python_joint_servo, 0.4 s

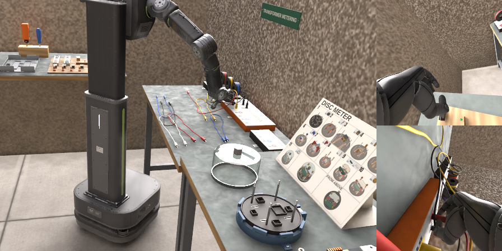R joints -40 63 -15 82 -102 -37 108, 315 -560 49, 55 -65 -53, 80 59 10, 0, tips 11 29 90, 16 45 92, 5 38 53, -8 36 47, -18 35 43. L joints 18 115 -31 135 74 -33 40, 393 345 350, 0 0 -100, -99 17 0, 11, tips 15 -23 91, 14 -56 92, 5 -37 63, -9 -34 56, -18 -33 50. Torso joints 865. Base. Camera -1530 -1153 731, 83 39 -40, 46 -89 8
right.servo_j([-0.700, 1.098, -0.261, 1.426, -1.772, -0.637, 1.877])
right.gripper.move(0.000)
right.move_thumb(0.011, 0.029, 0.090)
right.move_index(0.016, 0.045, 0.092)
right.move_middle(0.005, 0.038, 0.053)
right.move_ring(-0.008, 0.036, 0.047)
right.move_little(-0.018, 0.035, 0.043)
left.servo_j([0.314, 2.003, -0.545, 2.360, 1.297, -0.581, 0.698])
left.gripper.move(0.011)
left.move_thumb(0.015, -0.023, 0.091)
left.move_index(0.014, -0.056, 0.092)
left.move_middle(0.005, -0.037, 0.063)
left.move_ring(-0.009, -0.034, 0.056)
left.move_little(-0.018, -0.033, 0.050)
torso.move(0.865)
base.move(0.000, 0.000, 0.000)

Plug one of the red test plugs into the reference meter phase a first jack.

right.servo_j([-0.720, 1.103, -0.244, 1.446, -1.753, -0.635, 1.853])
right.move_thumb(0.016, 0.044, 0.082)
right.move_index(0.019, 0.028, 0.081)
right.move_middle(0.005, 0.039, 0.051)
right.move_ring(-0.008, 0.037, 0.046)
right.move_little(-0.018, 0.035, 0.042)
left.servo_j([0.314, 2.003, -0.547, 2.359, 1.296, -0.579, 0.697])
left.move_index(0.014, -0.056, 0.091)
left.move_middle(0.005, -0.036, 0.062)
left.move_ring(-0.009, -0.034, 0.055)
base.move(0.000, 0.000, 0.001)
